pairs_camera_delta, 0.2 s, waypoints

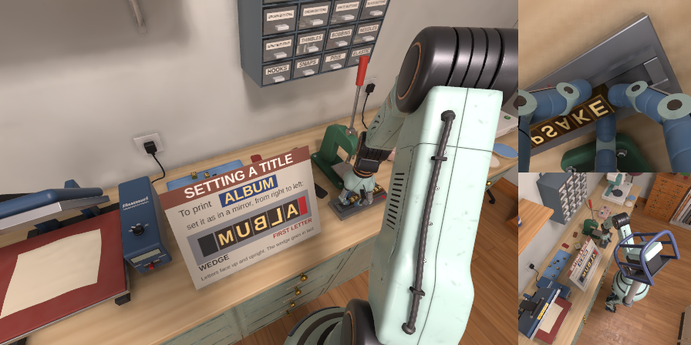R 318 96 816, 5 67 74, -80 -42 43, 19, tips 0 -21 146, 10 6 145, -17 11 145. Base. Head -25 47. Camera 1570, 0 -68 -74

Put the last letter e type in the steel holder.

position x=+0 y=+0 z=+0 grip=+5 thumb thumb_x=+0 thumb_y=-2 thumb_z=+0 index index_x=+3 index_y=+1 index_z=+0 middle middle_x=-3 middle_y=+1 middle_z=+0
